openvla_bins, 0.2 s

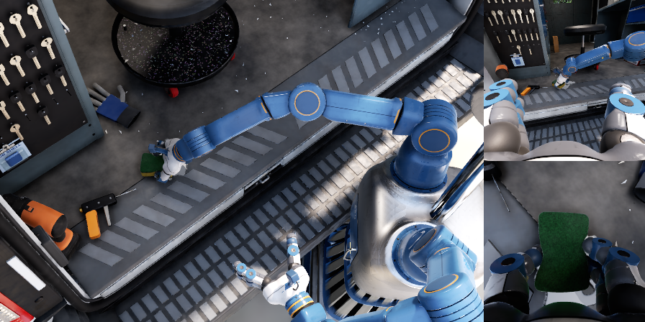R -242 8 1749, -58 27 76, 8 -92 39, 43, tips 0 -34 117, 16 32 118, -14 32 118. L 57 217 1324, -52 -73 44, 86 -45 26, 115, tips 0 72 116, 15 -71 117, -15 -71 117. Camera 2252, 2 -46 -89

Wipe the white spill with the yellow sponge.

135 104 140 128 128 128 63 128 128 128 128 128 128 128 128 128 128 128 128 128 128 128 255 128 128 128 128 128 128 128 128 128
